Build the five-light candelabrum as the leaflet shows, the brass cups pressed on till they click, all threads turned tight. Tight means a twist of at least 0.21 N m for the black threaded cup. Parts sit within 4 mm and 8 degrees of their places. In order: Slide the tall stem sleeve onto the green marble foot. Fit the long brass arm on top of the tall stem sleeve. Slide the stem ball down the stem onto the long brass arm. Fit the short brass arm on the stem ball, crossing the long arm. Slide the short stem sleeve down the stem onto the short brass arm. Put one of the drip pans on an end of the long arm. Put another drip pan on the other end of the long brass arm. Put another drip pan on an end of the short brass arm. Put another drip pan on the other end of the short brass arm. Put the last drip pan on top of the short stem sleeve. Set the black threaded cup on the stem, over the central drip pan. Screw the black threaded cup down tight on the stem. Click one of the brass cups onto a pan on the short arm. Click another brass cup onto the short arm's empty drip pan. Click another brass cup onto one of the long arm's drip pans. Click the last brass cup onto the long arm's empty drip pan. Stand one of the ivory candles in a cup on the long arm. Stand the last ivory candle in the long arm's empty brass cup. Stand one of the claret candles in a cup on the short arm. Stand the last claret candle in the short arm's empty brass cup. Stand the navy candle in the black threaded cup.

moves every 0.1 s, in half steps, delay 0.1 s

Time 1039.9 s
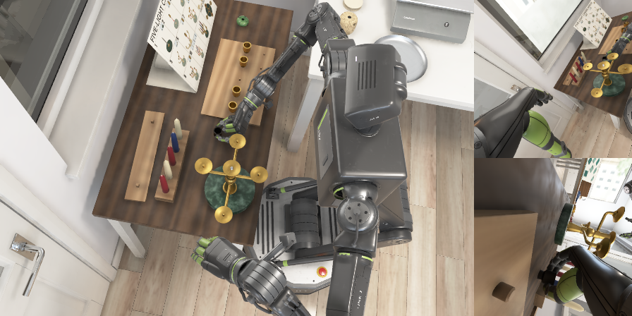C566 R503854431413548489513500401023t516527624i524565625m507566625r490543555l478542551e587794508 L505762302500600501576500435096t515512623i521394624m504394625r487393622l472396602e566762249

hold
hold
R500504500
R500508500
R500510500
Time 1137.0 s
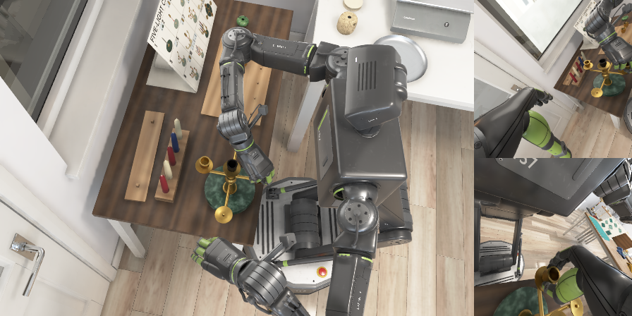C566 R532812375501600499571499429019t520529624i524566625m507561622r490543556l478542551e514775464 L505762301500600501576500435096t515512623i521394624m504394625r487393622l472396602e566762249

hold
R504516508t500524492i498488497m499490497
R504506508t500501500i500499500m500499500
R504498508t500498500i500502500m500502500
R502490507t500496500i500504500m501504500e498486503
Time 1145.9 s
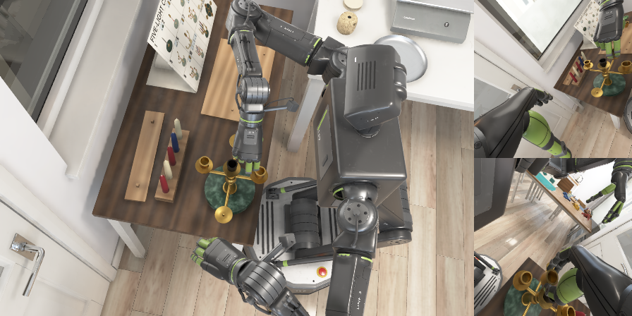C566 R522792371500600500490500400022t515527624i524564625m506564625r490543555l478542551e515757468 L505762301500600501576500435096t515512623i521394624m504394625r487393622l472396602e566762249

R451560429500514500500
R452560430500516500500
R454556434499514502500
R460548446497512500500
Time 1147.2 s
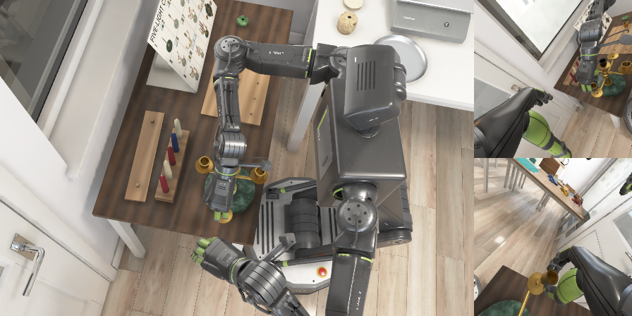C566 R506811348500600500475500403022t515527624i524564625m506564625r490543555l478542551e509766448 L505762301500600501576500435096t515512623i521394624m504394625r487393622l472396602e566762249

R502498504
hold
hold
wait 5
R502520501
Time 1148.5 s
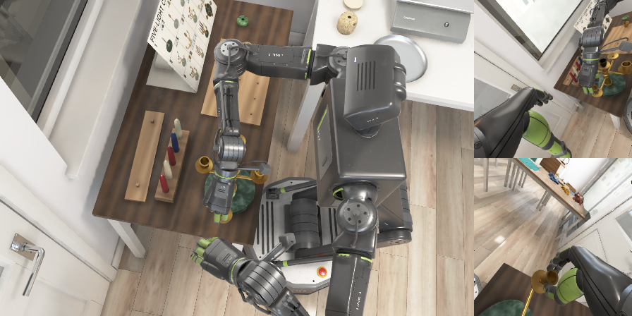C566 R506817348500600500475500403022t515527624i524564625m506564625r490543555l478542551e509769448 L505762301500600501576500435096t515512623i521394624m504394625r487393622l472396602e566762249

R503510502
R503510502
R502510501
R500510503
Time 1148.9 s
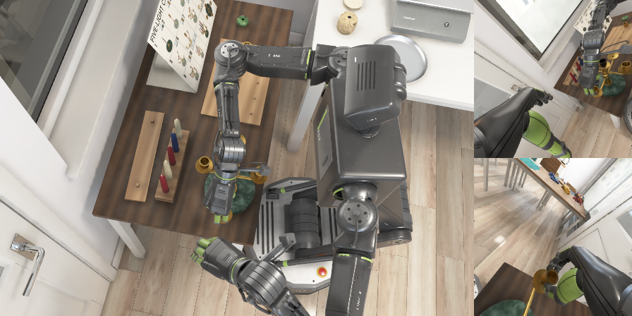C566 R506820348500600500475500403022t515527624i525564625m506565625r490543555l478542551e509771448 L505762301500600501576500435096t515512623i521394624m504394625r487393622l472396602e566762249

hold
hold
hold
R503508502t504529489i497485495m499485494r500499501l501499501
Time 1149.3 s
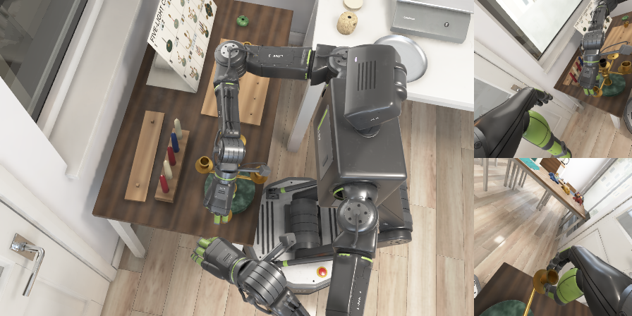C566 R506820348500600500475500403022t515527624i525564625m506564625r490543555l478542551e509771448 L505762301500600501576500435096t515512623i521394624m504394625r487393622l472396602e566762249

R503512502t506542479i496478491m499479489
R503518502500500500500t506543478i496478491m499478489
R502522504t506543478i496477491m498477489r500501500
R504526505m495476488l500501499
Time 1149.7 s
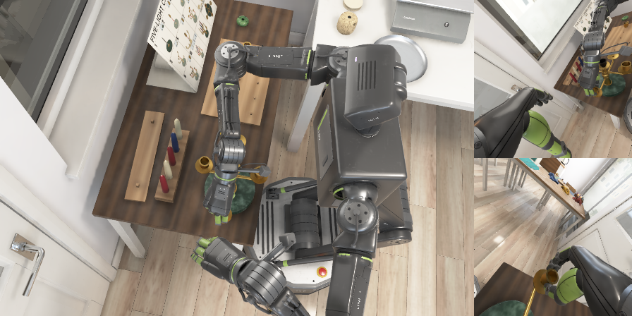C566 R506821348499600499475499403021t515528623i525563625m510564625r490542557l478541552e509772448 L505762302500600501576500435096t515512623i521394624m504394625r487393622l472396602e566762249

R502532504i495477490m495477489r500501499
R502536504
R501538506
hold
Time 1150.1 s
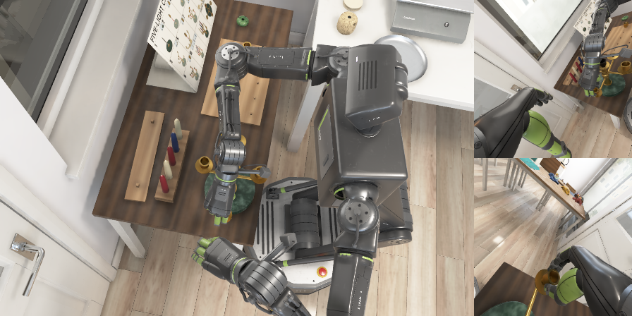C566 R506823347499600499475498403021t514527624i520563624m505563624r490543556l478542551e510774448 L505762301500600501576500435096t515512623i521394624m504394625r487393622l472396602e566762249

hold
hold
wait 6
R501528508501500498500e502508504
R501528508500500497500
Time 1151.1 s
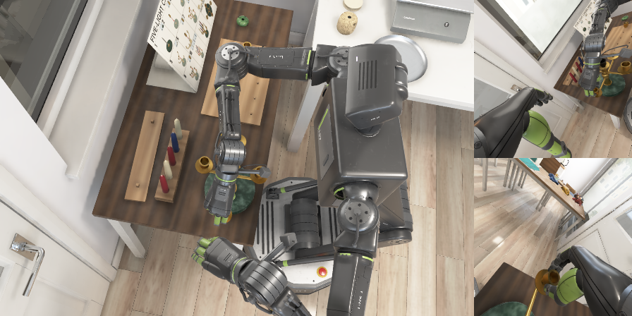C566 R506823347499600498475498403021t514527624i520563624m505562624r490543556l478542551e510773448 L506762301500600501576500435096t515512623i521394624m504394625r487393622l472396602e566762249

hold
R501528508501502498500
hold
R501528506
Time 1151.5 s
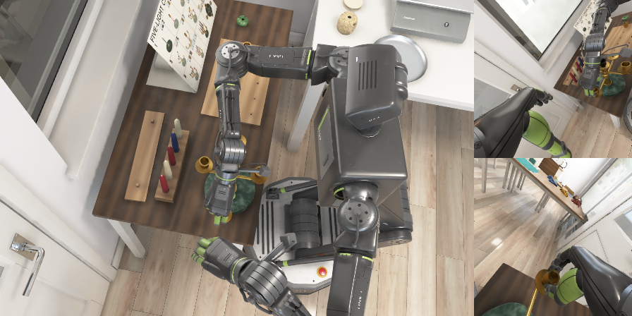C566 R506823348499600496475496403021t514526624i520563624m505562624r490543556l478542551e510774449 L506762301500600501576500435096t515512623i521394624m504394625r487393622l472396602e566762249

hold
Rt505536486i500482494m500484494
R501520506t501513497i500494498m500494498
R501510506t500499500i499501500m500501500
R501502506t500497500i499503500m500503500
R502494507t500496499i499505500m500505500
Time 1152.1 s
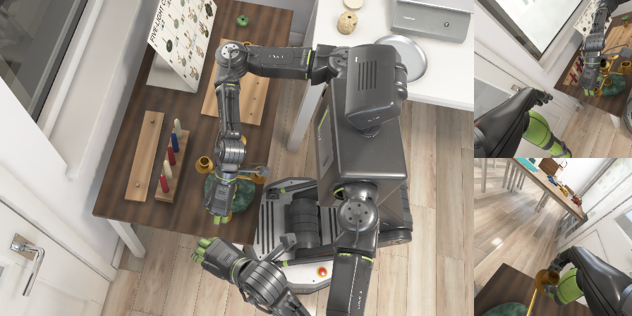C566 R506823348499600497475497403025t514524624i521564624m505564624r490543556l478542551e510773449 L505762301500600501576500435096t515512623i521394624m504394625r487393622l472396602e566763249

R504484505t501488500i501515501m500515501r500498504l500498503
R502474504500500500500t501490500i502517500m501514501r500499503l501497505
R500458503t501495501i503509500m501509501r500498507l500499503
R496442505i502500500m501502500r500499504l501499505
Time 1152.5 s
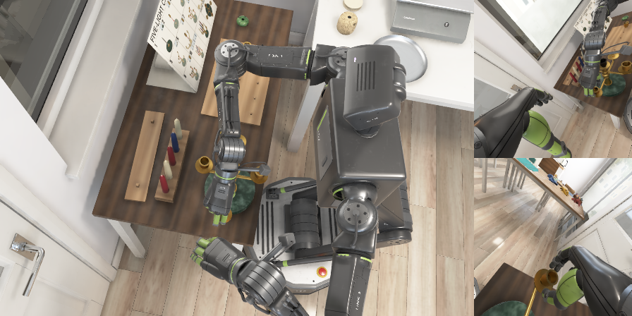C566 R506819348500600498475498403050t515514624i522580625m506578625r490542559l478540554e509770450 L505762301500600501576500435096t515512623i521394624m504394625r487393622l472396602e566762249

R486422512500498500500r500500504
R476408522m500499500r500500502l501499504
R469404532500498500500r500500502e505444521
R472412541500496500500
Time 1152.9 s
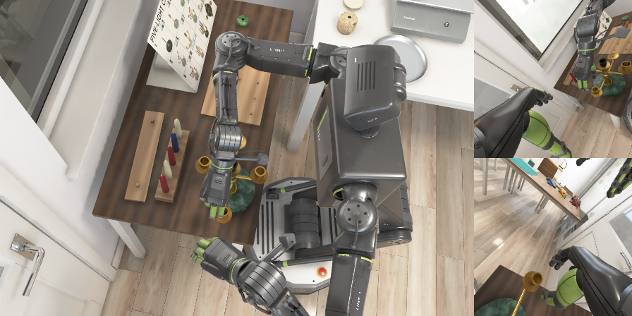C566 R502804351500600498475498403049t515515624i523578625m506579625r490541564l479539558e509763452 L505762301500600501576500435096t515512623i521394624m504394625r487393622l472396602e566762249

R483442567500496500500r500499501
R498480590r500499501
R507510602501498498500
R513524604501496498500
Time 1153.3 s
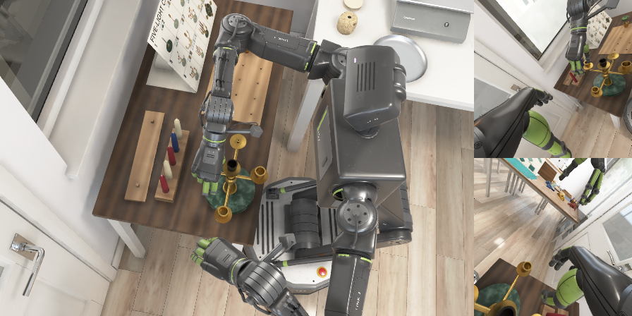C566 R498792367500600498478498403048t515515624i523578625m506578625r490540566l479539559e515759468 L505762301500600501576500435096t515512623i521394624m504394625r487393622l472396602e566763249

R514528602e549520588
R515530601502498501500e558514587
R515530601502498501500
R514530602501496498500
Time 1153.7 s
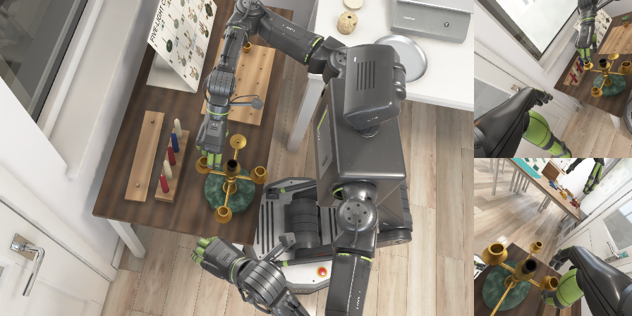C566 R501799389499600498480498402048t515515624i523578625m506578625r490540566l479539560e528764488 L505762301500600501576500435096t515512623i521394624m504394625r487393622l472396602e567762249

R514530602
R514528602
R514528602502498501500
R514528602502496501500
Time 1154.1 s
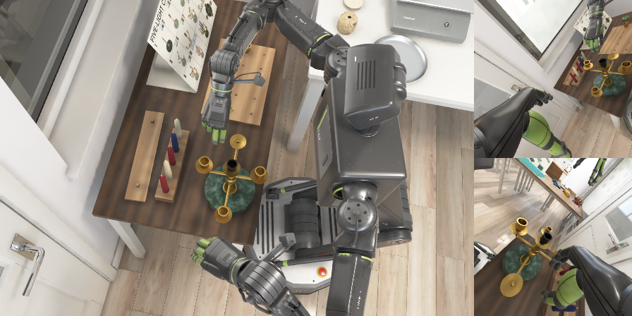C566 R503805409500600498481498402048t515515624i523578625m506578625r490540566l479539560e541767500 L505762301500600501576500435096t515512623i521394624m504394625r487393622l472396602e567762249

R514530599501496498500
R512530601
R512528601500498500500
R514528602502496501500
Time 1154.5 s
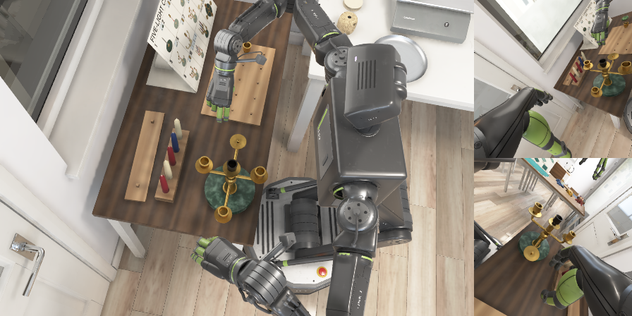C566 R506812434500600498483498401048t515515624i523578625m506578625r490540566l479539560e564767511 L505762302500600501576500435096t515512623i521394624m504394625r487393622l472396602e566762249

R515528601
R514528599501496498500
R514530599
R514530599
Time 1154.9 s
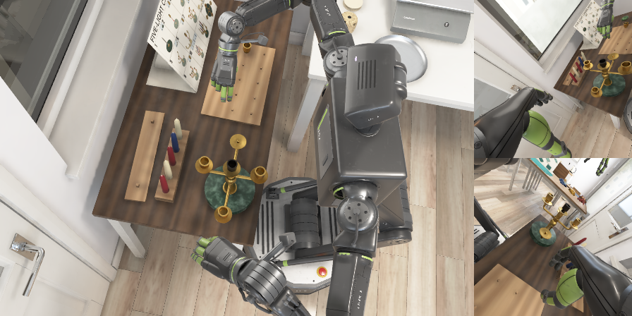C566 R509819456500600499486499401048t515515624i523578625m506578625r490540566l479539560e577764514 L505762302500600501576500435096t515512623i521394624m504394625r487393622l472396602e566762249

R516530599502498501500
R522530598502496501500
R528530597
R530530597503496500500
